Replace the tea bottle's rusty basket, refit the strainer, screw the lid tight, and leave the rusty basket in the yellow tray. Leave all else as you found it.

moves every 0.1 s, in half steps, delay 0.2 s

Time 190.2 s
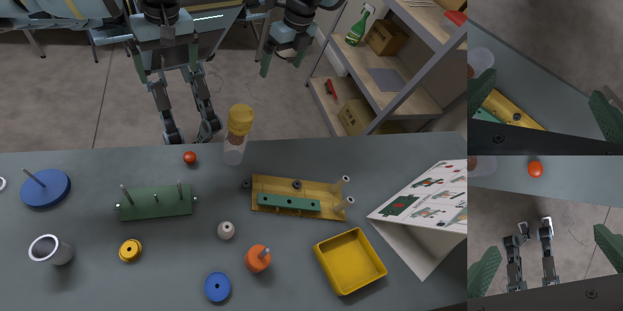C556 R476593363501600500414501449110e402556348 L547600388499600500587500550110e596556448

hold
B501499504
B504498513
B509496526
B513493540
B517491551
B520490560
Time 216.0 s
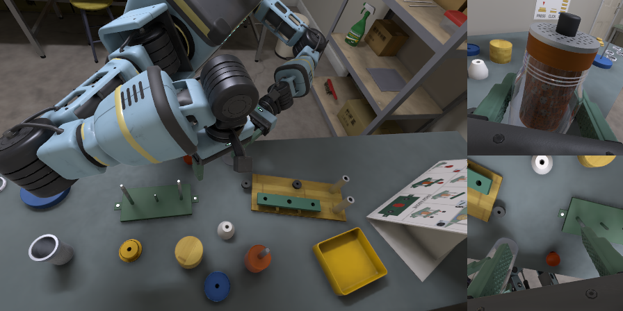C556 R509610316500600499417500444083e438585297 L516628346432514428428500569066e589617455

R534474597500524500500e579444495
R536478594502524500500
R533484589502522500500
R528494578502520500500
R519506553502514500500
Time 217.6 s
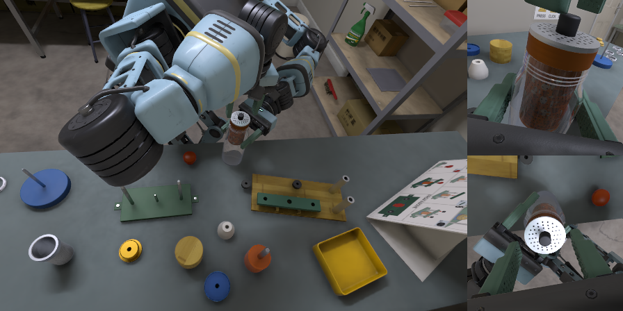C556 R521608352500600500403500474052e470567295 L516628346432514428428500569066e590617455

hold
R500500500500500500479
hold
hold
hold
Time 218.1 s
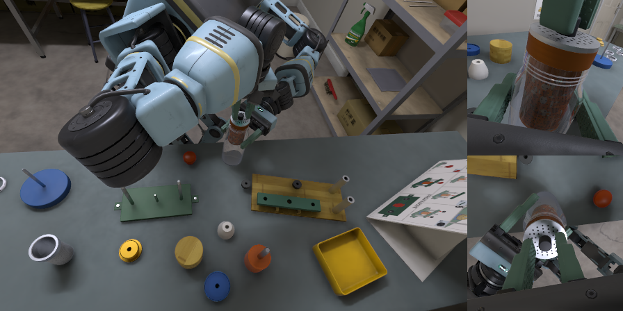C556 R521610352500600500403500474025e470568295 L516628346432514428428500569066e590617455

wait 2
R500486500
R499474496500502500500
R497468480500510500500
R492470461500520500500
R488482437500530500500
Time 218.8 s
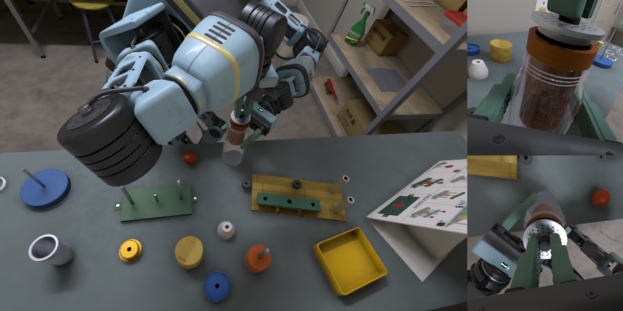C556 R521608352500600500403500474014e470567295 L516628346432514428428500569066e589617455

R486498419500536500500
R487520415500540500500
R486542419500540500500
R488566429498540500500
R490582443498542500500
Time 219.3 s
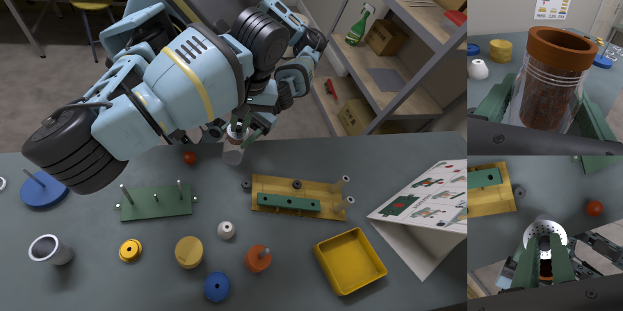C556 R518605334500600500400500503014e456574294 L516628346432514428428500569066e590617455

R493592456498544500500
R494598468500544500500
R497600478500542500500
R496598484498540499500
R498590490498538499500
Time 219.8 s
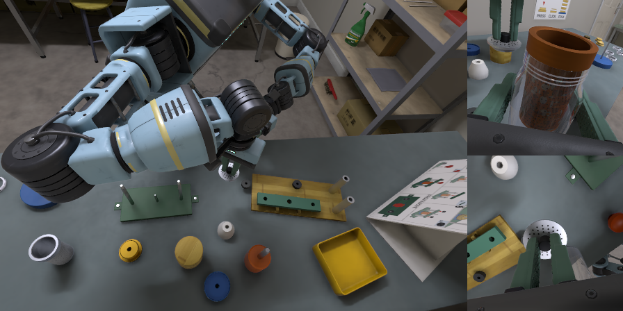C556 R516625320500600500408500539014e443586295 L516628346432514428428500569066e590617455

R499580496500534500500
R500560498500522500500
R500540498498510500500
R500520500500504500500
hold
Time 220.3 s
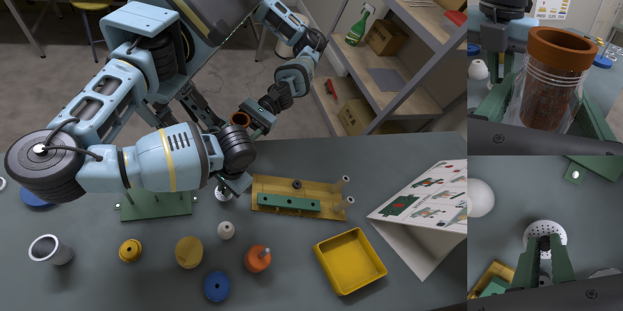C556 R516651317500600501428499569014e441590295 L516628346432514428428500569066e590617455

R500500500500500498500
hold
hold
R500504500
R500510500
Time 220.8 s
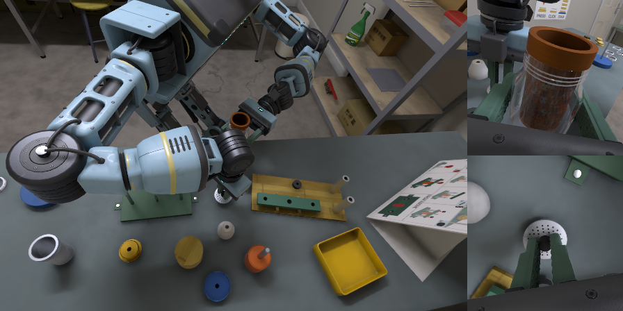C556 R516654317500600500429500570014e441590295 L516628346432514428428500569066e589617455

R500510500
R500506500
hold
hold
hold
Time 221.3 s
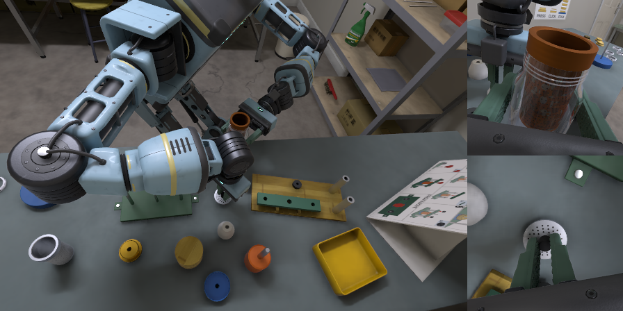C556 R515655317500600500429500570014e441590295 L516628346432514428428500569066e590617455

R500502500
hold
R500504500
hold
R500500500
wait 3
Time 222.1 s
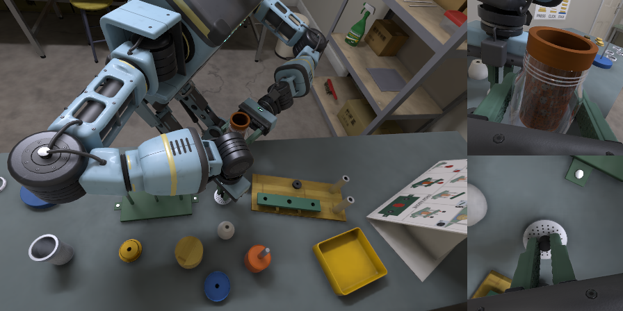C556 R515656317500600500429500570014e441590295 L516628346432514428428500569066e589617455

hold
hold
R500500500500500500540
R500500500500500500540
R500500500500500500540
R500500500500500500533
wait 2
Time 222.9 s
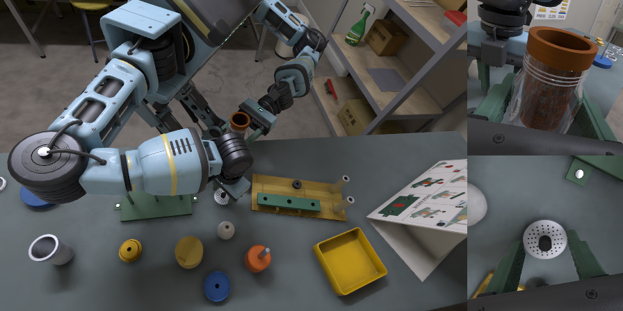C556 R516656317500600500429500570051e441590295 L516628346432514428428500569066e589617455

R500498500
R500486500
R500468500500496500500
R500446502500482500500
R501428506500470502500
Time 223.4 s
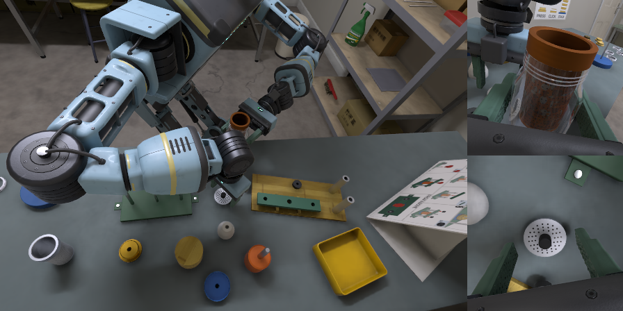C556 R515655317500600500429500570070e441590295 L516628346432514428428500569066e590617455

R503412512500462502500
R503404520500456500500
R505404530500454500500
R508406539500454502500
R510412549500454502500
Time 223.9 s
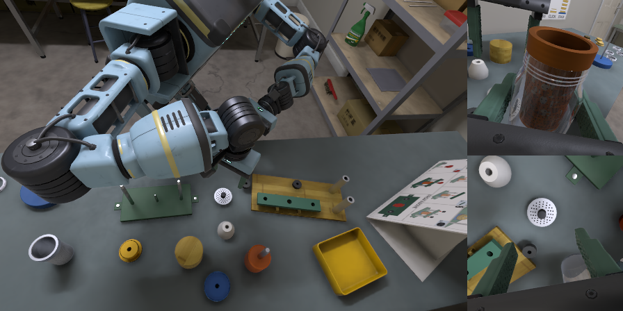C556 R516631320500600500410501543070e442587295 L516628346432514428428500569066e589617455

R511420559502454500500e552460495
R514432571502454500500
R514444581500456500500
R515464583500460502500
R515480577500464500500
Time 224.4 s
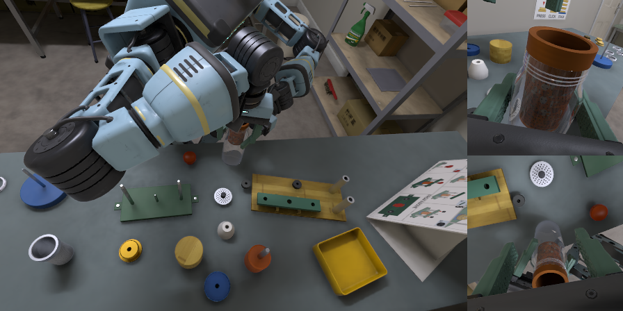C556 R519609336500600499400500500070e456578293 L516628346432514428428500569066e590617455

R512496555502474500500
R506508532502484500500e524488504
R501510514500492500500
R499504504500496500500
hold
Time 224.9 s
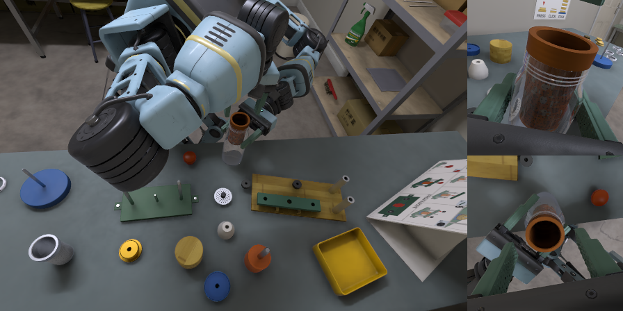C556 R521606351500600500403500475070e472570294 L516628346432514428428500569066e590617455

hold
R502516500
R502532501
R500538500
R500532500
